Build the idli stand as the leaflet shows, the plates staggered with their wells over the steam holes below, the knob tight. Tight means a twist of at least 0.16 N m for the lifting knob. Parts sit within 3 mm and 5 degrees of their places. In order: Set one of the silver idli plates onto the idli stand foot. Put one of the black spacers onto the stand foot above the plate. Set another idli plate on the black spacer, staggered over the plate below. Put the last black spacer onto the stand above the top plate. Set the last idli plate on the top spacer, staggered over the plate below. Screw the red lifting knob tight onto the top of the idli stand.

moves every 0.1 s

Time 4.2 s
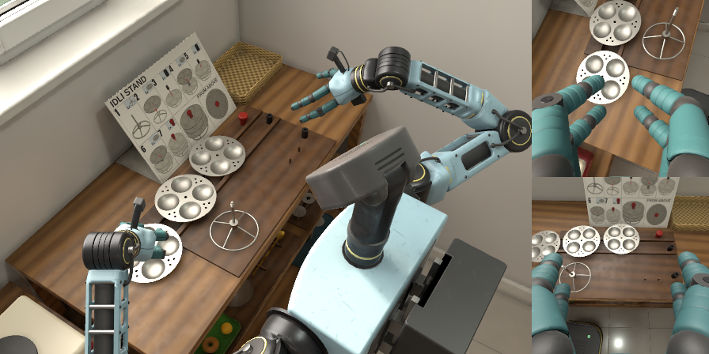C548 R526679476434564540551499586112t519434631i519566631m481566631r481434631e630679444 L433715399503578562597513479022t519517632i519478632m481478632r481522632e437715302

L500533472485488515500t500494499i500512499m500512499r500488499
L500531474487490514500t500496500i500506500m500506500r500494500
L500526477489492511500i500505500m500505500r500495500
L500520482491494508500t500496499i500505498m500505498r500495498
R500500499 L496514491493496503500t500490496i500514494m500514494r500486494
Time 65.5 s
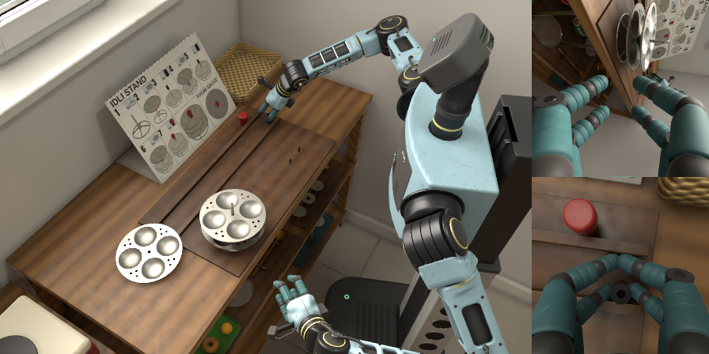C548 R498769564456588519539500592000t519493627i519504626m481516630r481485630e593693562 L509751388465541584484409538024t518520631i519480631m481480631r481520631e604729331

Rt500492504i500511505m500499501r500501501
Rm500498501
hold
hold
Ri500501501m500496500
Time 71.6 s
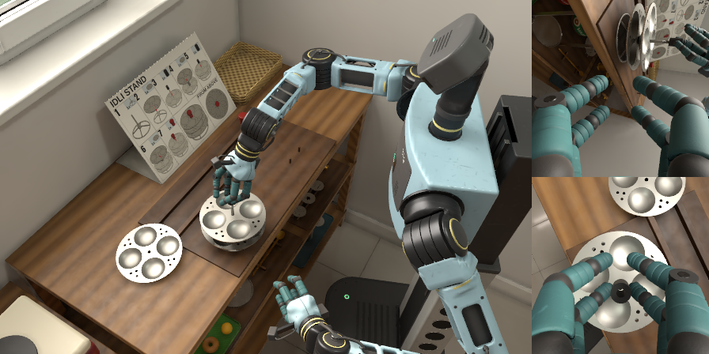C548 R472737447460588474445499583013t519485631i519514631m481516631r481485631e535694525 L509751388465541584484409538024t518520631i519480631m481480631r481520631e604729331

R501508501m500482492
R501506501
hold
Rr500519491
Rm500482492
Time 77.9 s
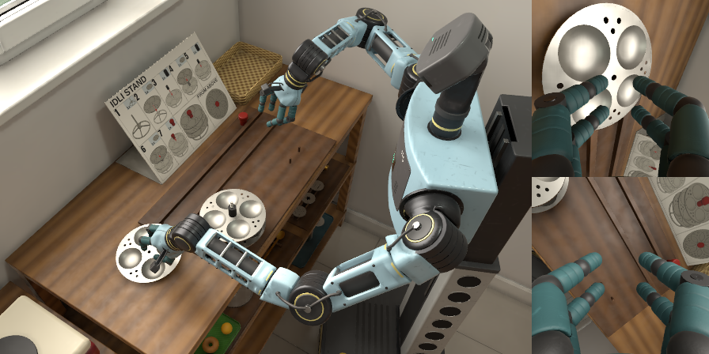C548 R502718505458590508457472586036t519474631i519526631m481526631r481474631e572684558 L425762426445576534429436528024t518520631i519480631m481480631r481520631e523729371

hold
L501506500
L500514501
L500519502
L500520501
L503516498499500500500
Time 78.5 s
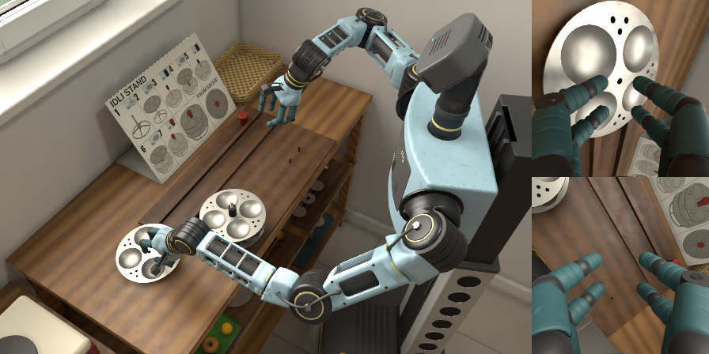C548 R502718505458590508457472586036t519474631i519526631m481526631r481474631e572684558 L425766426445576534429436528024t518520631i519480631m481480631r481520631e523729372

L506512495498501500500
L510508490497502501500
L513504487497504502500
L515503484497504502500
L516502483497505502500
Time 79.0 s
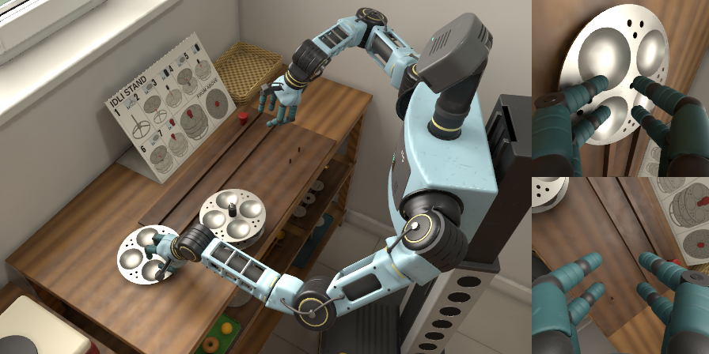C548 R502718505458590508457472586036t519474631i519526631m481526631r481474631e572684558 L427770424445576533430436531023t518520631i519480631m481481631r481520631e526732368

L517502479497506501500m500498501e512508480
L517501474498508501500i500499500m500497501e513507476
L519501470498510500500
L519501466499511500500m500496501
L520500464499512500500
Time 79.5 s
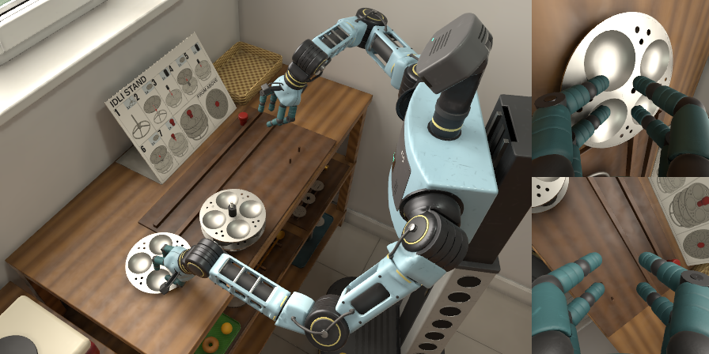C548 R502718505458590508457472586036t519474631i519526631m481526631r481474631e572684558 L434770414447577536435436541023t518520631i519481631m481481631r481520631e531734359

L521500463499512501500i500498501
L521500463499512501500i500498500m500498500
L521500463499512501500
L520501462499512500500
L520501462499512500500i500497501m500497501
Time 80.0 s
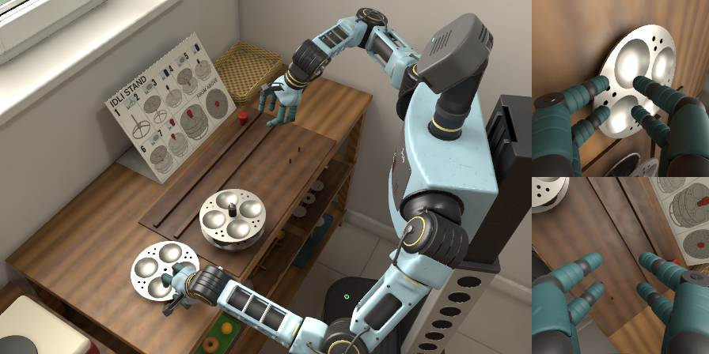C548 R502718504458590508457472586036t519474631i519526631m481526631r481474631e572684558 L442770400452577543443436551023t518520631i519481630m481481630r481520631e538733345

L520500462500513500500i500498501
L521499463500513500500i500500501m500499501
L521498463500513500500i500501500m500501500
L521499464500513499500
L520499464500512499500e513492483
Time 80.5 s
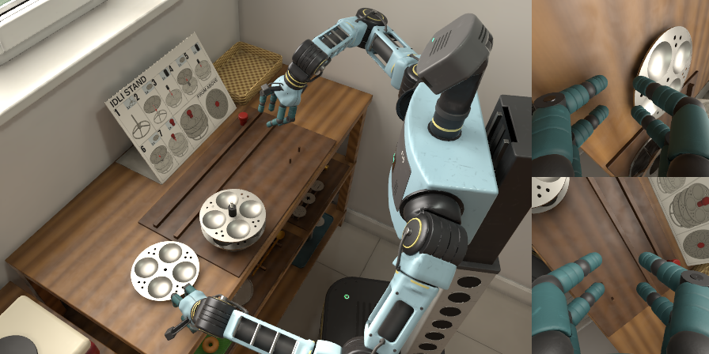C548 R502718504458590508457472586036t519474631i519526631m481526631r481474631e572684558 L449770386460577549452436560024t518520631i519479631m481479631r481520631e544730335

R501500500 L519499464500512499500
L518499468500511500500
L515498472500510500500
L511494483
L505489491
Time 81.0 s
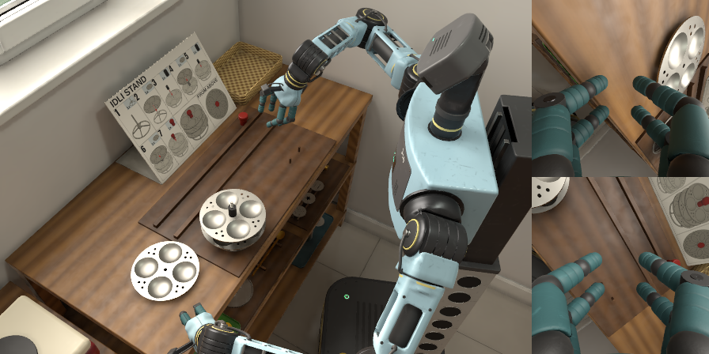C548 R502718504458590508457472586036t519474631i519526631m481526631r481474631e572684558 L455770374467577555461436566024t518520631i519480631m481480631r481520631e549727329

L504486495502501501500
L505483494504501502500
L507481491507500504500
L510480488509501505500
L514483479513500506500
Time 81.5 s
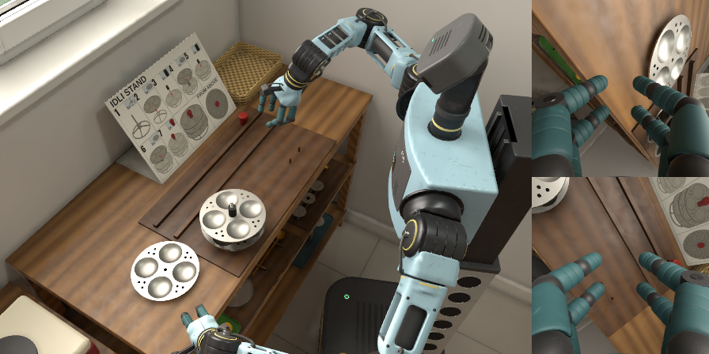C548 R502718504458590508457472586036t519474631i519526631m481526631r481474631e572684558 L457765372466574558463433564024t518520631i519480631m481480631r481520631e552725326

L518488472516501507500
L520500465518501509500
L521511462519500511500
L518522467517499511500
L516528475515499511500
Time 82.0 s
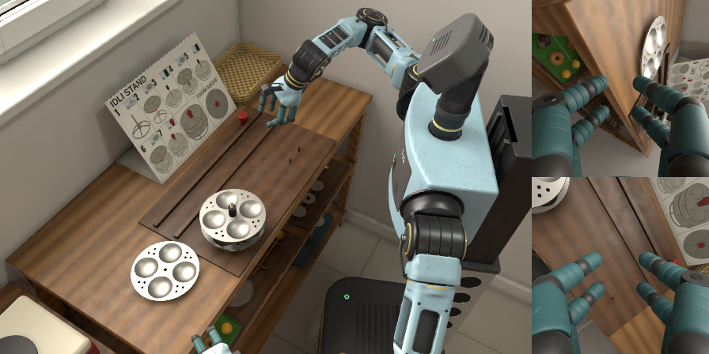C548 R502718504458590508457472586036t519474631i519526631m481526631r481474631e572684558 L463763360459554574472416546024t518520631i519480631m481480631r481520631e562728325

L511527484512499509500
L508523491508499506500
L505514496505499504500
hold
hold
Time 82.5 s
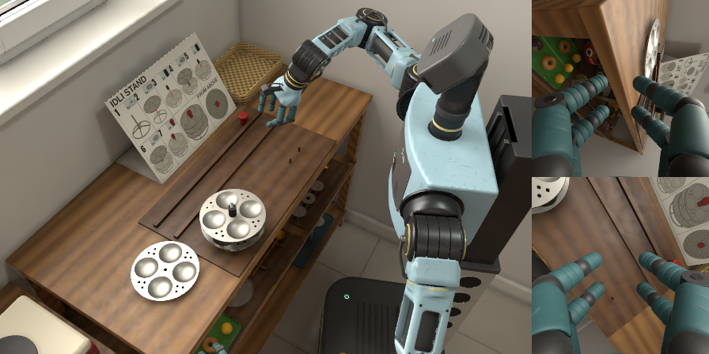C548 R502718504458590508457472586036t519474631i519526631m481526631r481474631e572684558 L466771356454541579479409536024t518520631i519480631m481480631r481520631e565734329

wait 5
L501499501
hold
hold
L498496508498500499500
L495492517496500499500
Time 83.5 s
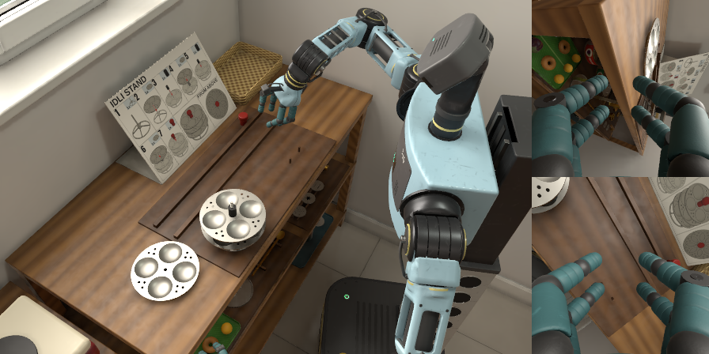C548 R502718504458590508457472586036t519474631i519526631m481526631r481474631e572684558 L466771357454542578479409536024t518520631i519480631m481480631r481520631e565734329

L489486530492500498500e496497498
L484482541489500497500e490495498
L476481551487498496500
L471484557487496495500
L468491560489495494500
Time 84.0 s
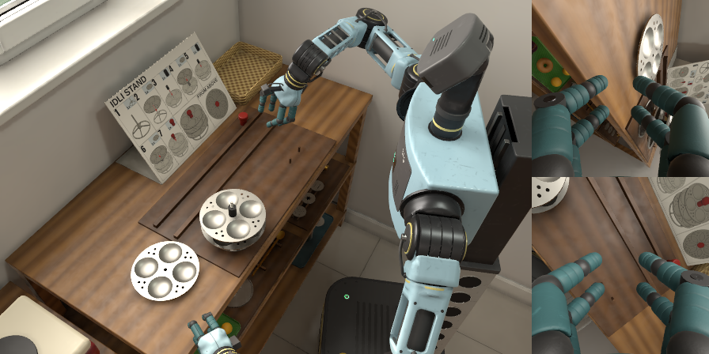C548 R502718504458590508457472586036t519474631i519526631m481526631r481474631e572684558 L458766373455555570474417548024t518520631i519480631m481480631r481520631e560732329

L468498558491493493500
L472505552493493493500
L477508544495493494500
L483508534497494496500
L488507524499496497500
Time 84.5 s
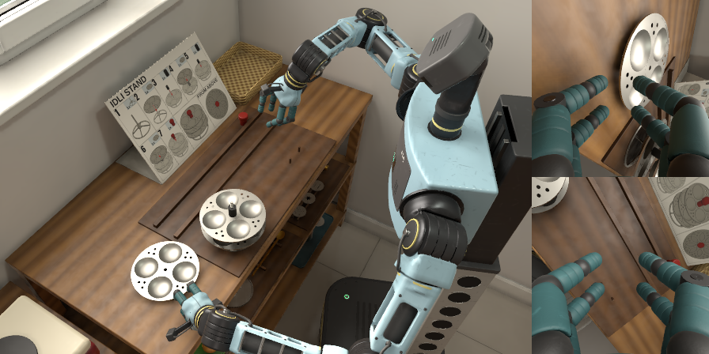C548 R502718504458590508457472586036t519474631i519526631m481526631r481474631e572684558 L448768391455564562463423552024t518520631i519480631m481480631r481520631e548732336

L494505515
hold
hold
hold
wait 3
L500500499
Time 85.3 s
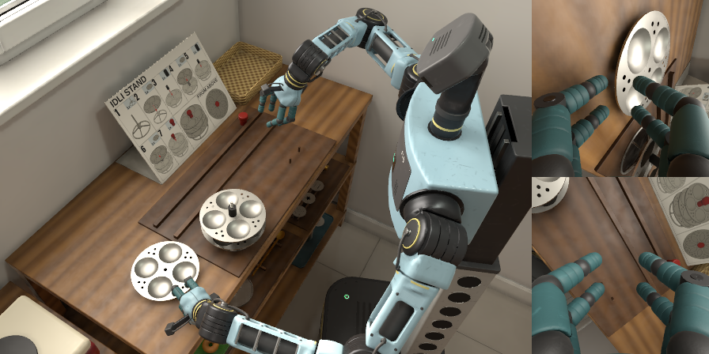C548 R502718504458590508457472586036t519474631i519526631m481526631r481474631e572684558 L447770394455565562461424552024t518520631i519480631m481480631r481520631e546733338

hold
hold
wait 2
L497503505500499500500
L493506510501499501500
L489508514
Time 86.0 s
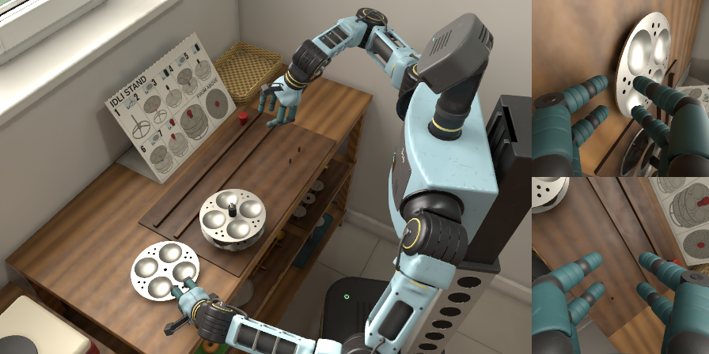C548 R502718504458590508457472586036t519474631i519526631m481526631r481474631e572684558 L446770394455565561461424552024t518520631i519480631m481480631r481520631e545734339

L488508516501499501500
L488505516
L489502516
L490500515
L491500513
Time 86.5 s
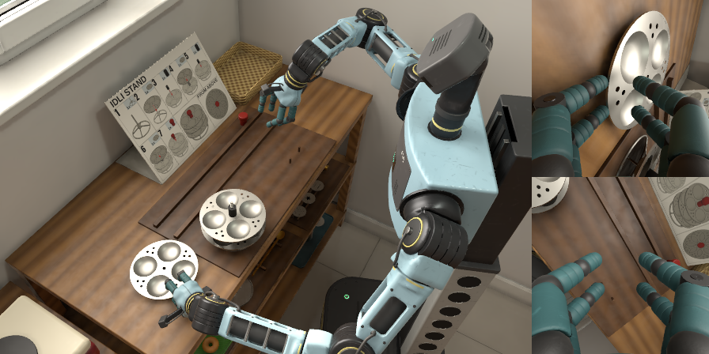C548 R502718504458590508457472586036t519474631i519526631m481526631r481474631e572684558 L441773401454564562461423550024t518520631i519480631m481480631r481520631e540735345

L494499509
hold
L499499502
hold
hold
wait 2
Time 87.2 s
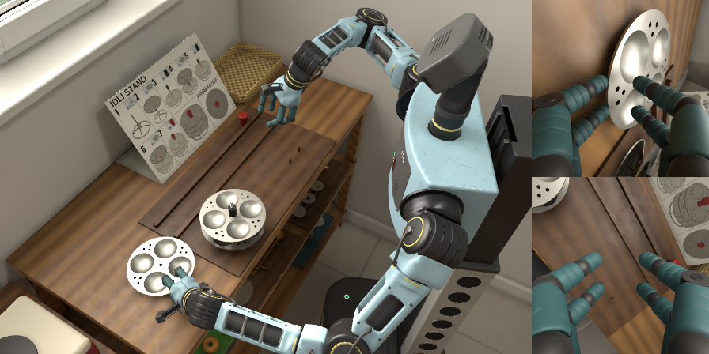C548 R502718504458590508457472586036t519474631i519526631m481526631r481474631e572684558 L439773403453564562461423550024t518520631i519480631m481480631r481520631e539735347

L506499496500499500500
L510499494499497500500
hold
L505499499
L499500505
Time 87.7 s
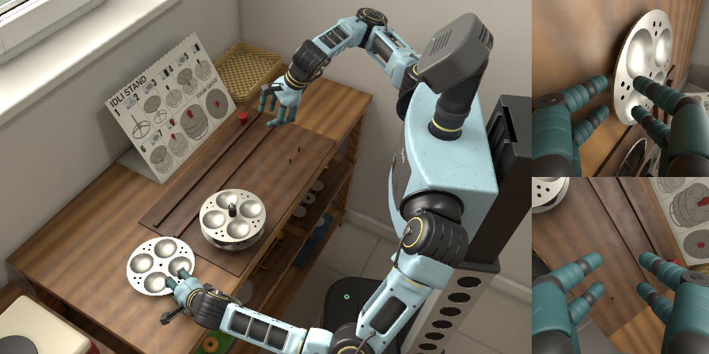C548 R502718504458590508457472586036t519474631i519526631m481526631r481474631e572684558 L442773402452564560460423550024t518520631i519480631m481480631r481520631e541735345

L494500509500499500500
L492500511
L493499511
L495499507
hold
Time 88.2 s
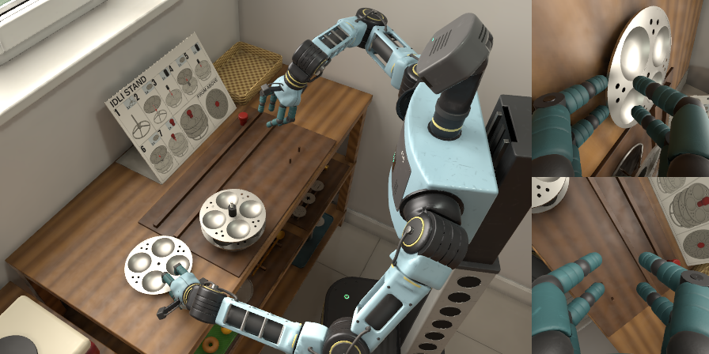C548 R502718504458590508457472586036t519474631i519526631m481526631r481474631e572684558 L439773405451564559460423550024t518520631i519479631m481480631r481520631e538735348

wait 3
L501499500
hold
L504497497500498500500
L507495495499497499500i500501500e506503496
L507490495498497498500
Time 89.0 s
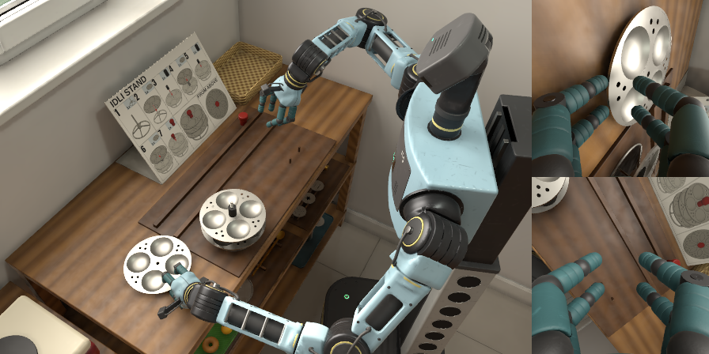C548 R502718504458590508457472586036t519474631i519526631m481526631r481474631e572684558 L439772405451564559459423549024t518520631i519480631m481480631r481520631e539735347

L504485498496498497500
L496484506495499496500
L488487514494499495500
L481492521494499494500
L478495525493500494500
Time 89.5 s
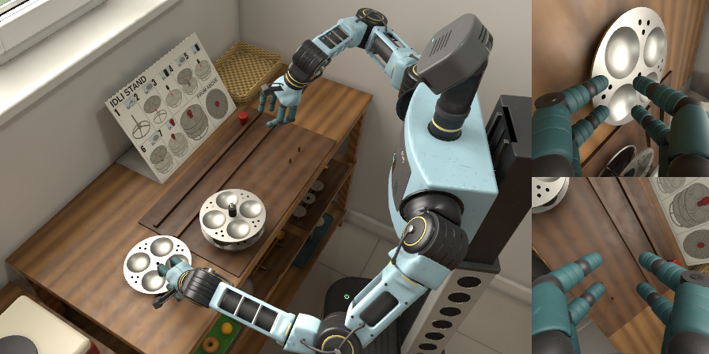C548 R502718504458590508457472586036t519474631i519526631m481526631r481474631e572685558 L436768408454571553453430553023t518520631i519480631m481480631r481520631e535733350

L478497526494500494500
L481499523494500495500
L486504517
L492508510
L499509502
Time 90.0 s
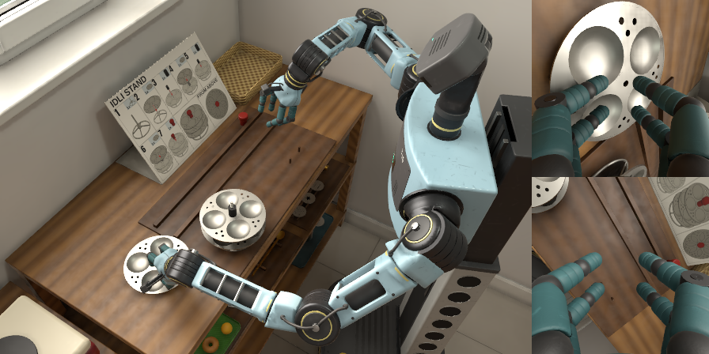C548 R502718505458590508457472586036t519474631i519526631m481526631r481474631e572685558 L430769416458576549449436557023t518520631i519480631m481480631r481520631e525729360

L504507496499500500500
L508505490499501500500
L510502486
L512500484500502500500
L513500482i500499500
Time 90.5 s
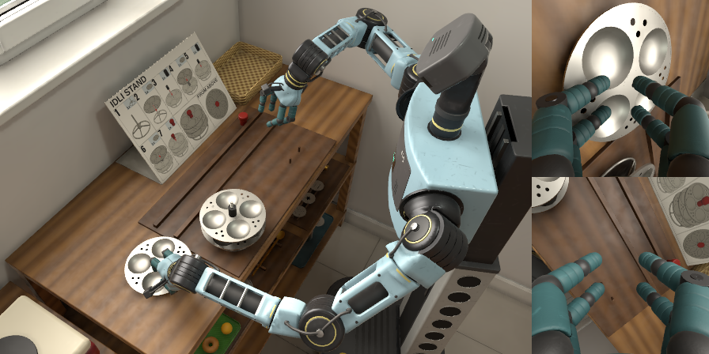C548 R502718505458590508457472586036t519474631i519526631m481526631r481474631e572685558 L432771413458577548450436559022t518520631i519482631m481482631r481520631e527730358

L515500479500502500500i500497500
L517500474500503500500m500497501
L520500471500504500500
L521500468500505500500i500497501m500496501
L522500467500505500500i500497501
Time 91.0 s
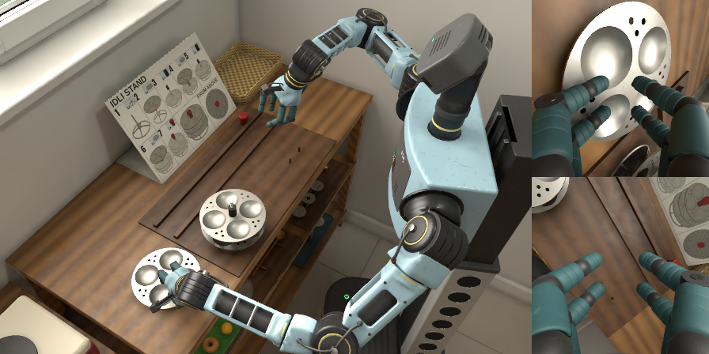C548 R502718505458590508457472586036t519474631i519526631m481526631r481474631e572685558 L439771402460577550453436561023t518520631i519481631m481481631r481520631e533731349

L522500466500505500500i500497501
L522501466500505499500i500497501m500496501
L522501466500505499500e519498478
L522501466500505499500m500495501e520498479
L522500466500505500500i500496501
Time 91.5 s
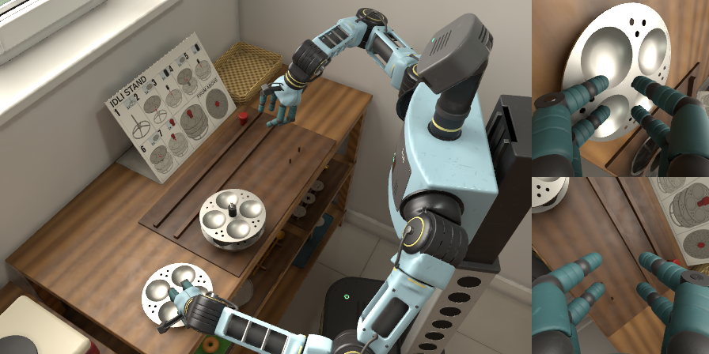C548 R502718504458590508457472586036t519474631i519526631m481526631r481474631e572685558 L447771389463577552456436563023t518520631i519481631m481481631r481520631e540730339

L522500466500505500500
L522500466500505500500
L521501468
L520500471501504499500
L515498478
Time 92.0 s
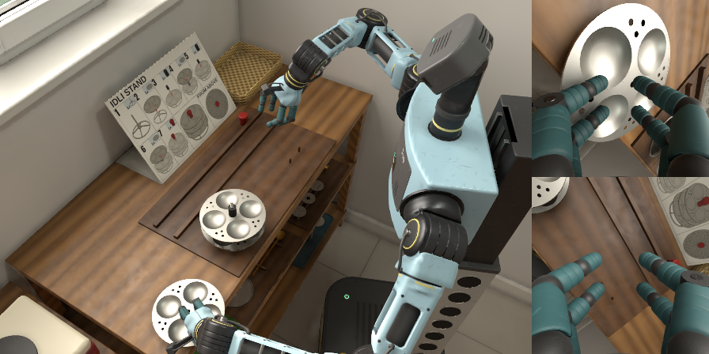C548 R502718504458590508457472586036t519474631i519526631m481526631r481474631e572685558 L454770378466577554460436566024t518520631i519480631m481480631r481520631e547728331

L510494485
L506490492501502501500
L504485494502501502500i500499500
L506480491505501503500i500502500m500501500
L508477486508501505500m500503499
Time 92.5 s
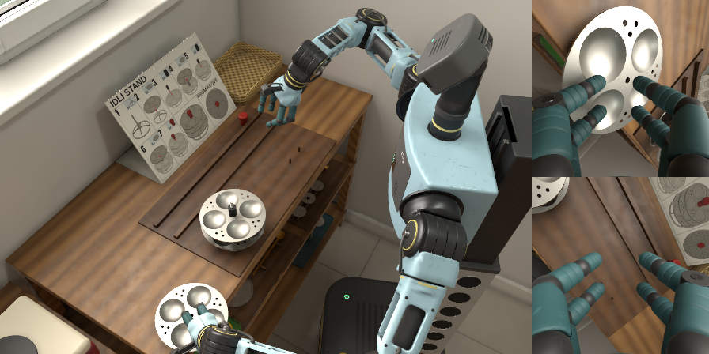C548 R502718504458590508457472586036t519474631i519526631m481526631r481474631e572685558 L457766373466575557462434564026t518520631i519478632m481477632r481520631e550725327

L512478477512501507500
L515483470515502508500
L519496464518501510500e530510497
L522510462520501511500e530519506
L522522468519500511500e527526513
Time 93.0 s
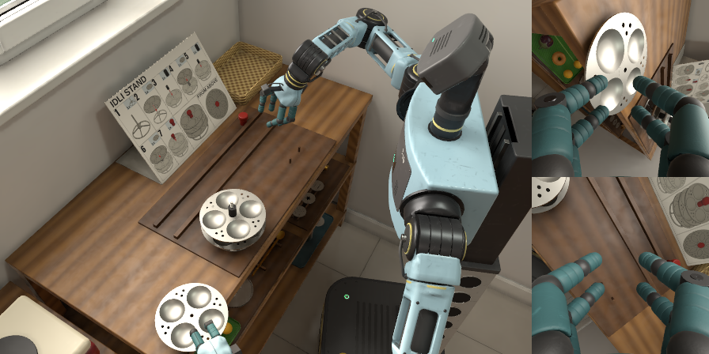C548 R502718504458590508457472586036t519474631i519526631m481526631r481474631e572684558 L462762362460557572471418549024t518520631i519480632m481479631r481520631e560726324

L519529475517499510500e521526517
L515529484513498509500
L510525491509498506500
L506516496505499504500
hold
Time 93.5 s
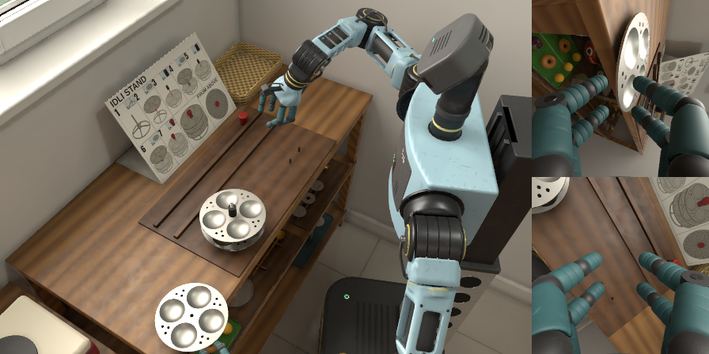C548 R502718504458590508457472586036t519474631i519526631m481526631r481474631e572684558 L467771357454542578479409536024t518520631i519480632m481479631r481520631e566734329

L502503500
hold
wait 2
L498502505
L495505510
L492508515501501500500
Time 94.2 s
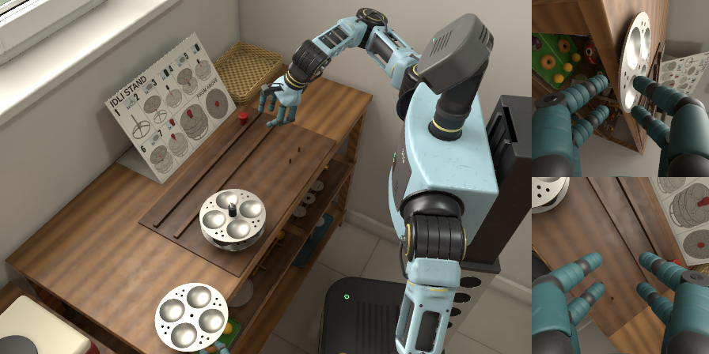C548 R502718504458590508457472586036t519474631i519526631m481526631r481474631e572684558 L466772358454541579479409536024t518520631i519480632m481479631r481520631e565735330

L490509517
L491507517
L491504516500501500500
L492502515
L493500515
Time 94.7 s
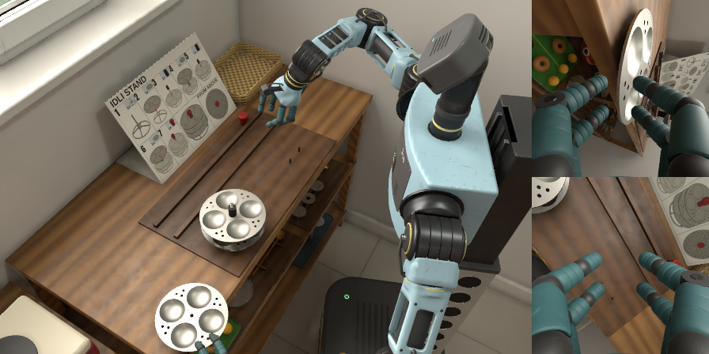C548 R502718504458590508457472586036t519474631i519526631m481526631r481474631e572684558 L463775364455541580479409535024t518520631i519480632m481479631r481520631e561737333

L493500514
L494499512
L496499509
hold
hold
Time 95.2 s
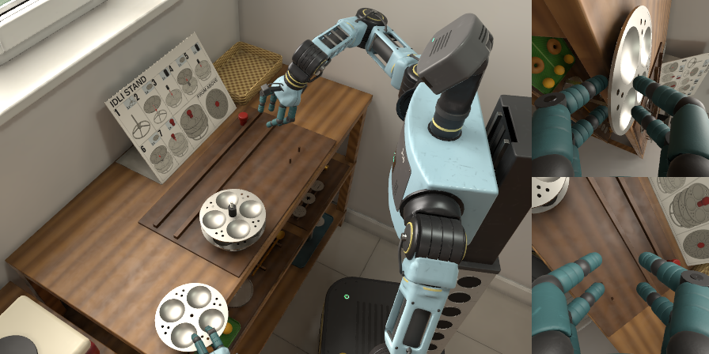C548 R502718504458590508457472586036t519474631i519526631m481526631r481474631e572684558 L460775368455541580479409535024t518520631i519480632m481479631r481520631e559737335

hold
hold
L501499499502500502500t500496500i500506499m500505500r500494499
L502498499505500503500
L502498498508500505500t500496500i500506499
L503497498511500507500t500496500i500505500m500505500r500496500
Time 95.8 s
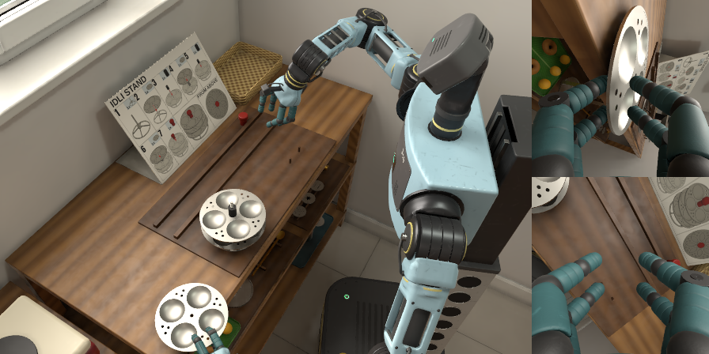C548 R502718504458590508457472586036t519474631i519526631m481526631r481474631e572684558 L460775368455538581481408533017t518517631i519484631m481483631r481516631e559738336

L502497498513500508500t500496500i500504500m500505500r500496500
L503496498514500509500t500496500i500499500
L502496498513500508500t500496500m500505500r500496500
L502497498511500507500t500496500i500498500m500502500r500496500
L502497498509500505500t500496500m500500499r500496500
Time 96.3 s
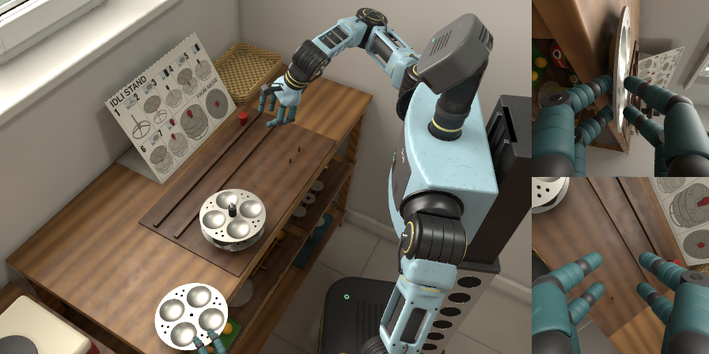C548 R502718504458590508457472586036t519474631i519526631m481526631r481474631e572684558 L461774367452518586491402516009t518510631i519485631m481488631r481510631e558741340

L502497499507500504500t500496500m500499499r500496500
Lt500496500r500496500
L501497500503500502500t500499500i500501500m500501500r500499500
L502491499502500502500t500496497i500510496m500511496r500492496
L502484497503500502500t500488493i500523490m500523489r500481489
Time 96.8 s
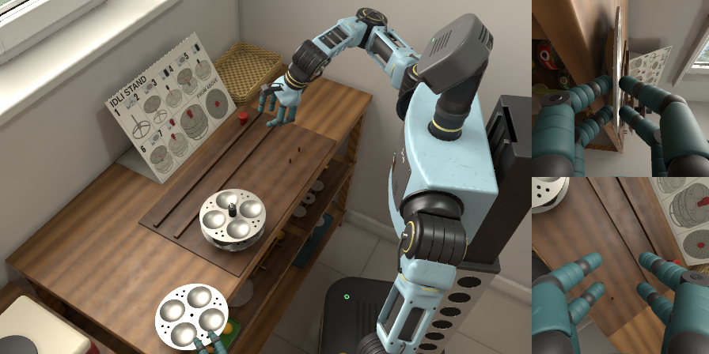C548 R502718504458590508457472586036t519474631i519526631m481526631r481474631e572684558 L461772367451511587495401509003t518506630i519487631m481488631r481505630e557742342

L503476496503500502500t500481488i500532480m500533479r500471479
L504471497504500502500t500481488i500530480m500533478r500470477
L506469506504500502500i500529481m500531479
L508469517503501502500i500528482
L510467531502502501500
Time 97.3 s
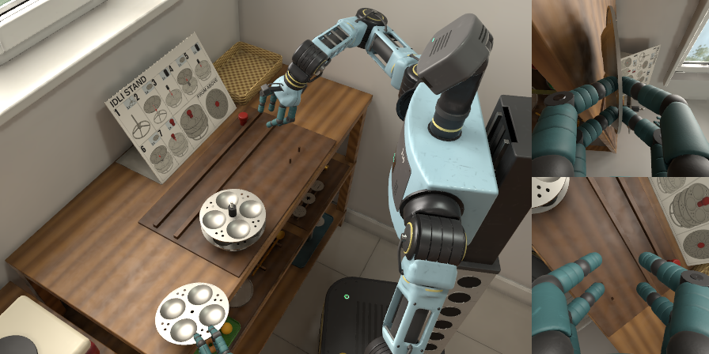C548 R502718504458590508457472586036t519474631i519526631m481526631r481474631e572684558 L462763367451506587497400506000t518504629i519491629m481491629r481504629e561742340

L512462541502503501500
L512457549502503501500
L512454553503503501500
L510453556503504502500
L510453557503504502500e502504505
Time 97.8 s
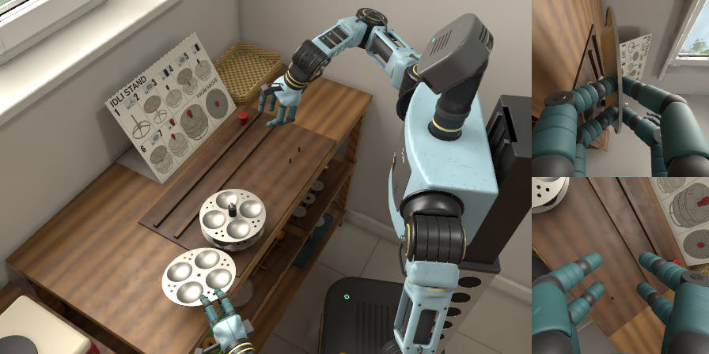C548 R502718504458590508457472586036t519474631i519526631m481526631r481474631e572684558 L466749383453505588498400504000t518504629i519491629m481491629r481504629e568743339

L510457559503504502500
L511461562503504501500
L514470565503505501500
L518479566503505501500
L523492564502505502500
